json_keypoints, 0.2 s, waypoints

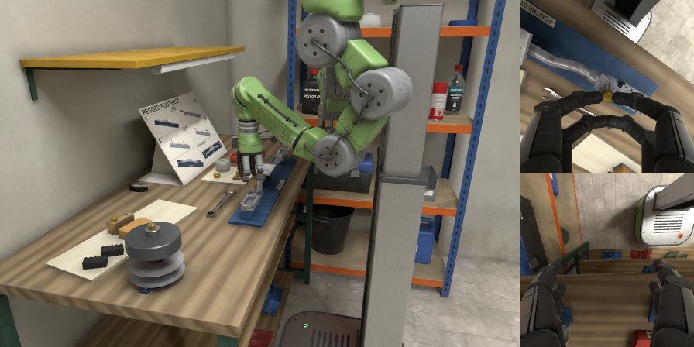R 137 -518 83, 0 0 -100, 0 100 0, 126, tips 18 -74 147, 18 74 147, -18 74 147, -18 -74 147. L 300 94 97, 0 0 -100, -50 87 0, 10, tips 18 13 130, 18 -13 130, -18 -5 130, -18 6 130. Base. Camera 4 1104 505, 24 -91 -35, -97 -25 -1
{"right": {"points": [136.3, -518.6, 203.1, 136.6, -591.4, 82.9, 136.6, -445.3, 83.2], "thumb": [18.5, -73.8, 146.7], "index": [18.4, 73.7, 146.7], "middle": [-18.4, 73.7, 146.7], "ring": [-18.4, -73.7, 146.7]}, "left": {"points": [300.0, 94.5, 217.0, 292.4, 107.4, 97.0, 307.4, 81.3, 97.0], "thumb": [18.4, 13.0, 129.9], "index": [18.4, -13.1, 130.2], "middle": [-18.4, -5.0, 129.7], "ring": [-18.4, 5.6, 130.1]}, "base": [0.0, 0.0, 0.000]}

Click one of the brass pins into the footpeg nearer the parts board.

{"right": {"points": [136.4, -518.5, 203.0, 136.8, -591.3, 82.9, 136.7, -445.2, 83.2], "index": [18.4, 73.6, 146.7], "middle": [-18.4, 73.6, 146.7]}, "left": {"points": [300.7, 94.7, 213.8, 295.7, 103.3, 93.8, 305.6, 86.0, 93.8], "thumb": [18.4, 6.1, 125.9], "index": [18.4, -1.4, 124.0], "middle": [-18.4, 6.4, 123.0], "ring": [-18.4, -6.1, 123.3]}, "base": [0.0, 0.1, 0.000]}
